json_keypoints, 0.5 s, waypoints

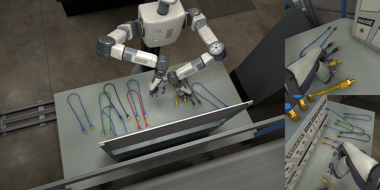R 558 -158 215, 44 38 -81, 3 -91 -41, 15, tips 17 26 107, 17 68 108, 7 44 74, -10 41 65, -21 39 59. L 561 50 -4, 44 -9 -89, -21 -98 0, 1, tips 17 -35 105, 19 -58 108, 7 -43 68, -10 -40 61, -21 -40 55. Base. Camera 988 -416 1350, -37 12 -92, 26 97 2
{"right": {"points": [504.6, -204.2, 312.0, 557.1, -142.4, 221.8, 558.3, -174.2, 207.6], "thumb": [17.3, 26.1, 106.5], "index": [17.3, 67.9, 107.6], "middle": [6.6, 43.9, 74.4], "ring": [-9.9, 40.7, 65.5], "little": [-21.1, 38.8, 59.4]}, "left": {"points": [507.4, 61.5, 102.9, 558.3, 40.0, -4.2, 562.7, 60.8, -4.1], "thumb": [17.5, -34.5, 105.3], "index": [18.9, -58.3, 107.5], "middle": [6.6, -43.4, 67.9], "ring": [-9.8, -40.4, 61.4], "little": [-20.8, -40.1, 54.7]}, "base": [0.0, 0.0, 0.000]}

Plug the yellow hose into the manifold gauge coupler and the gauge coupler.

{"right": {"points": [505.4, -204.7, 311.8, 557.8, -142.8, 221.6, 559.0, -174.9, 207.2], "thumb": [17.0, 25.5, 106.3], "index": [17.3, 67.8, 107.6], "middle": [6.6, 43.9, 74.5], "ring": [-9.9, 40.8, 65.3], "little": [-20.8, 38.8, 59.3]}, "left": {"points": [502.6, 77.6, 146.4, 553.8, 56.6, 39.4, 558.0, 76.2, 39.5], "thumb": [19.5, -50.6, 96.6], "index": [21.6, -41.3, 96.9], "middle": [6.6, -44.4, 63.5], "ring": [-9.7, -41.5, 56.0], "little": [-20.9, -40.2, 52.1]}, "base": [0.0, -1.0, 0.000]}
